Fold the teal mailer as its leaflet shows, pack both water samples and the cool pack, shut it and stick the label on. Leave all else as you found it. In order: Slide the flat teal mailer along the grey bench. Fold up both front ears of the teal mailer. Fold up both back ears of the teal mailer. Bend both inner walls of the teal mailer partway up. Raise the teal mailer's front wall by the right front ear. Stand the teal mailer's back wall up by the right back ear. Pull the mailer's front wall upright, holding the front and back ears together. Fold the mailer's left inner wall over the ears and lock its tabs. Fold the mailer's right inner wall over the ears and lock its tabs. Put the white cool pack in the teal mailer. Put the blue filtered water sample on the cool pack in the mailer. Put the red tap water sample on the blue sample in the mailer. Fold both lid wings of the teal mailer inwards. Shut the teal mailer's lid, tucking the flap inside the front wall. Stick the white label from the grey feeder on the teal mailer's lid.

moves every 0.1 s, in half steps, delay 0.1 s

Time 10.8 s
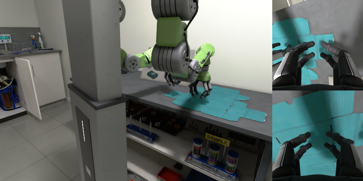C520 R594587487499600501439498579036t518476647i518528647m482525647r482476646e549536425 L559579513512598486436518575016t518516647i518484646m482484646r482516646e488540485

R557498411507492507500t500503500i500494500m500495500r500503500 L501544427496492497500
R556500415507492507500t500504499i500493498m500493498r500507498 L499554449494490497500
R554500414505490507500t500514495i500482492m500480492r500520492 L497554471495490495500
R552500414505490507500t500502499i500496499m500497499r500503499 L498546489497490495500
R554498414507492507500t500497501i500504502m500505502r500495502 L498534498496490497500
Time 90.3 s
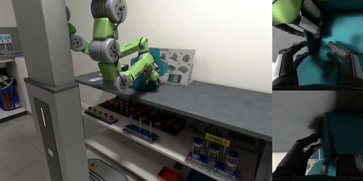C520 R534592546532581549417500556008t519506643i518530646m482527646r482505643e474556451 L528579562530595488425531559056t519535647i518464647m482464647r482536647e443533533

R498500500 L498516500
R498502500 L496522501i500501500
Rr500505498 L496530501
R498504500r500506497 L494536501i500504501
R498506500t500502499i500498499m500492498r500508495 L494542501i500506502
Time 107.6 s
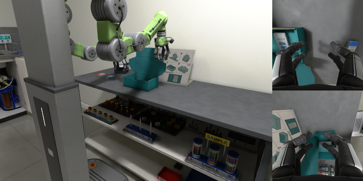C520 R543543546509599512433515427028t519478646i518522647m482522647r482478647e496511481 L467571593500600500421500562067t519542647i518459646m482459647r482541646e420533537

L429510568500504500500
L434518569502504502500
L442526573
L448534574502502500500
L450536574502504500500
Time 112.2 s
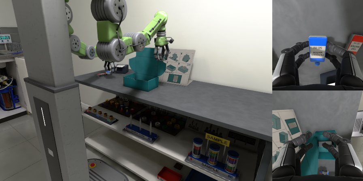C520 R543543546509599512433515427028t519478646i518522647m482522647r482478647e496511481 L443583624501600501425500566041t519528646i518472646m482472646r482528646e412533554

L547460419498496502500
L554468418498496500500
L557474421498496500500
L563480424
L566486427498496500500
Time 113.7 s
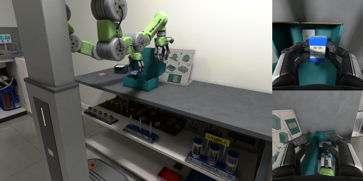C520 R543543546509599512433515427028t519478646i518522647m482522647r482478647e496512481 L501573573499600500420500559041t519528646i518472646m482472646r482528646e436530534

L535500478
L510498492500500498500
hold
hold
hold
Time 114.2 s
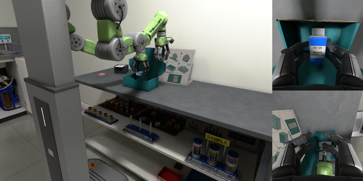C520 R543543546509599512433515427028t519478646i518522647m482522647r482478647e496512481 L508574569500600500420500559041t519528646i518472646m482472646r482528646e442529533

hold
L496500501
hold
L496498501
hold
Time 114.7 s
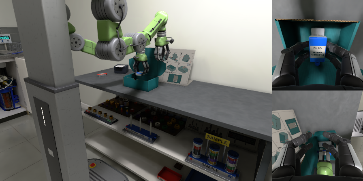C520 R543543546509599512433515427028t519478646i518522647m482522647r482478647e496512481 L508574570500600500420500559041t519528646i518472646m482472646r482528646e442529533

hold
L502534502
L503570507
L501572504
L500556502
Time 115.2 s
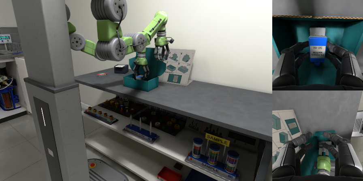C520 R543543546509599512433515427028t519478646i518522647m482522647r482478647e496512481 L508584571499600500420500559041t519528646i518472646m482472646r482528646e442531533

L498542500
L496528497t500490497i500514496m500514496r500485496
L496514497t500497499i500505499m500505499r500495499
L498506498t500501500i500499500m500499500r500501500
L498500500t500501500i500499500m500499500r500501500
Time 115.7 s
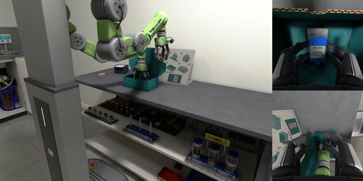C520 R543543546509599512433515427028t519478646i518522647m482522647r482478647e496512481 L509593571500600500420500559042t519529646i518471646m482471646r482529646e441534533

Lt500502500i500498500m500498500r500502500
Lt500502500i500498500m500498500r500502500
L498498500t500506500i500494500m500494500r500506500
Lt500509500i500491500m500491500r500509500
hold
hold
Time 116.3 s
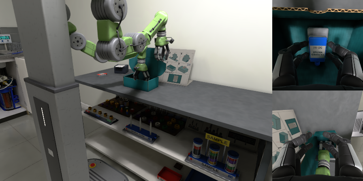C520 R543543546509599512433515427028t519478646i518522647m482522647r482478647e496512481 L509593571500600500420500559058t519537646i518463646m482463646r482537646e441534533

L498498498
hold
Li500499500
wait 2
L494458497t500502500i500498500m500498500r500502500
L493416495
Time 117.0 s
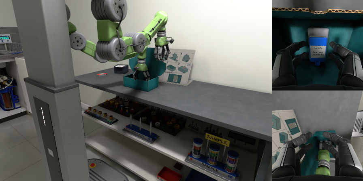C520 R543543546509599512433515427028t519478646i518522647m482522647r482478647e496512481 L509589570500600500420500559065t519540646i518460646m482460646r482540646e441534533

L487400496
L473406501
L446436519
L420472536
L407492544
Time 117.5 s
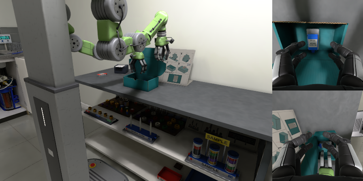C520 R543543546509599512433515427028t519478646i518522647m482522647r482478647e496512481 L500571573501600501420500559067t519542646i518458646m482459646r482541646e438530533

L402498545
L404502548
L407502550500502502500
L413502555500504502500
L416504560500506502500
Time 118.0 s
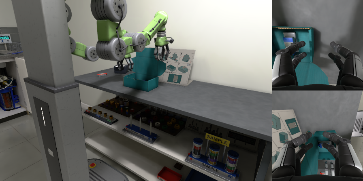C520 R543543546509599512433515427028t519478646i518522647m482522647r482478647e496512481 L475570586501600500420501560067t519542646i518458646m482459646r482541646e423533535

L417504564500506502500
L419504565502506502500
L421502565502506500500
L421502565502508500500
L423506567502506502500
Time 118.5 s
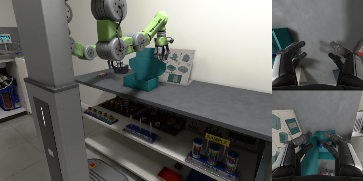C520 R543543546509599512433515427028t519478646i518522647m482522647r482478647e496512481 L453572605501600500424501565067t519542646i518458646m482459646r482541646e415532541

L428512570500506502500
L434518573500506500500
L437522576502506500500
L437522576502506500500
L437522576502506500500
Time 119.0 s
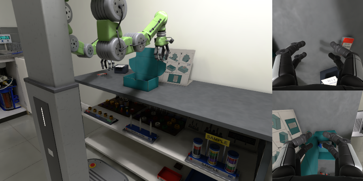C520 R543543546509599512433515427028t519478646i518522647m482522647r482478647e496512481 L434577625500600499428501570067t519542646i518458646m482459646r482541646e410530553

L439522576504506501500
L440522574504506501500
L444522571502506500500
L452518562502506498500
L471508535
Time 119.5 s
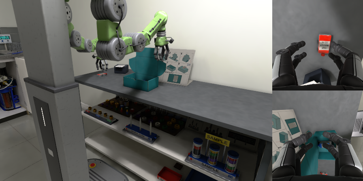C520 R543543546509599512433515427028t519478646i518522647m482522647r482478647e496512481 L418584646500600499433501574067t519542646i518458646m482459646r482541646e405523569

L492500509
hold
hold
L501498496
hold
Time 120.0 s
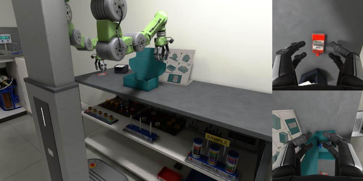C520 R543543546509599512433515427028t519478646i518522647m482522647r482478647e496512481 L416584649500600500433500574067t519542646i518458646m482459646r482541646e403520573

L500500498
L503498496
hold
hold
hold
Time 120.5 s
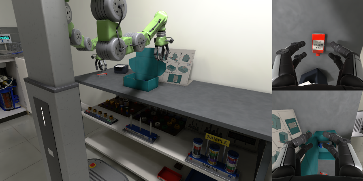C520 R543543546509599512433515427028t519478646i518522647m482522647r482478647e496512481 L416585649500600500433500574067t519542646i518458646m482459646r482541646e403521573

L500530500
L499562504
L499560504
L500540502502500500500
L498520498
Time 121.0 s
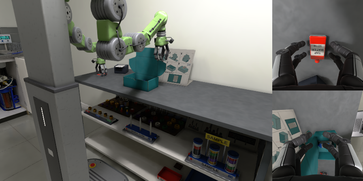C520 R543543546509599512433515427028t519478646i518522647m482522647r482478647e496512481 L416596650500600499433501574067t519542646i518458646m482459646r482541646e403520575

hold
hold
Lt500497500i500503500m500503500r500497500
L501498496t500492500i500509500m500509500r500491500
Lt500488500i500512500m500512500r500488500
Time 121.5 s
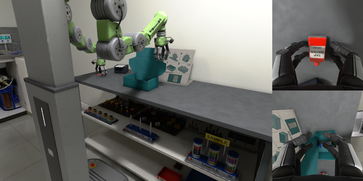C520 R543543546509599512433515427028t519478646i518522647m482522647r482478647e496512481 L416597650500600500433500575065t519540646i518460646m482460646r482540646e403521575

Lt500488500i500512500m500512500r500488500
Lt500499500i500502500m500502500r500498500
Lt500494499i500509498m500509498r500491498
Lt500490497i500516496m500516496r500484496
Lt500486496i500521494m500521494r500479494
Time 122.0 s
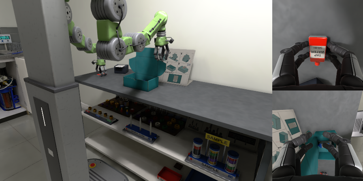C520 R543543546509599512433515427028t519478646i518522647m482522647r482478647e496512481 L416597650500600500433500575043t519530646i518471646m482471646r482529646e403521575

Li500519495m500519495
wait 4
L501494496
hold
hold
hold
L501456492
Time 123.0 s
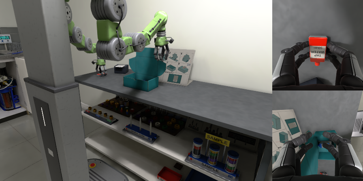C520 R543543546509599512433515427028t519478646i518522647m482522647r482478647e496512481 L416597650500600500433500575041t519529646i518472646m482472646r482529646e404521575

L507418485
L528418460
L549438434
L559458419498496502500
L564472414498494502500
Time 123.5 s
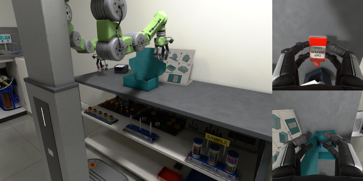C520 R543543546509599512433515427028t519478646i518522647m482522647r482478647e496512481 L421582643500600501433499574041t519529646i518472646m482472646r482529646e405525566

L564478414498494500500
L564478414498494500500
L566478415498492500500
L566480415498492500500
L570482417498494500500
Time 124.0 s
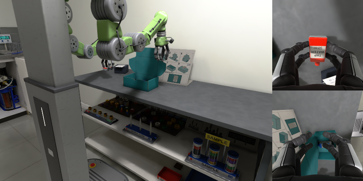C520 R543543546509599512433515427028t519478646i518522647m482522647r482478647e496511481 L439576620500600501429499570041t519529646i518472646m482472646r482529646e410532550

L573486422498494500500
L579490425498492500500
L580492427498492500500
L580496427498494500500
L582494430498494498500
